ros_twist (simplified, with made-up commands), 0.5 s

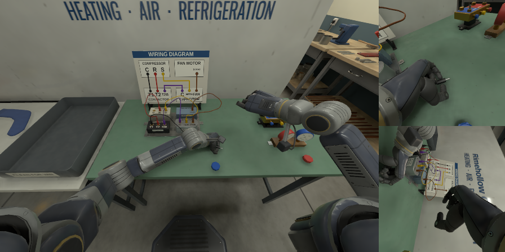R 507 -254 236, 75 -15 -64, 34 92 19, 15, tips 17 25 107, 17 68 108, 7 43 74, -10 40 66, -21 39 60. L 464 -162 -4, -17 -42 -89, -93 37 1, 7, tips 18 -30 106, 18 -61 108, 7 -44 74, -10 -40 66, -22 -39 59. Base. Camera 112 -3 570, 67 -2 -74, -2 -100 0

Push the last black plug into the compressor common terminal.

right_twist: {linear: {x: 0.001, y: 0.000, z: 0.000}, angular: {x: 0.00, y: 0.00, z: 0.00}}
right_gripper: {position: 0.016}
right_thumb: {thumb_x: 0.000, thumb_y: 0.000, thumb_z: 0.000}
right_index: {index_x: 0.000, index_y: 0.000, index_z: 0.000}
right_middle: {middle_x: 0.000, middle_y: 0.000, middle_z: 0.000}
right_ring: {ring_x: 0.000, ring_y: 0.000, ring_z: 0.000}
right_little: {little_x: 0.000, little_y: 0.000, little_z: 0.000}
left_twist: {linear: {x: 0.000, y: 0.000, z: -0.002}, angular: {x: 0.00, y: 0.00, z: 0.00}}
left_gripper: {position: 0.003}
left_thumb: {thumb_x: 0.000, thumb_y: -0.006, thumb_z: 0.000}
left_index: {index_x: 0.001, index_y: 0.006, index_z: 0.000}
left_middle: {middle_x: 0.000, middle_y: 0.000, middle_z: 0.000}
left_ring: {ring_x: 0.000, ring_y: 0.000, ring_z: 0.000}
left_little: {little_x: 0.000, little_y: 0.000, little_z: 0.000}
cmd_vel: {linear: {x: 0.000, y: 0.000}, angular: {z: 0.000}}
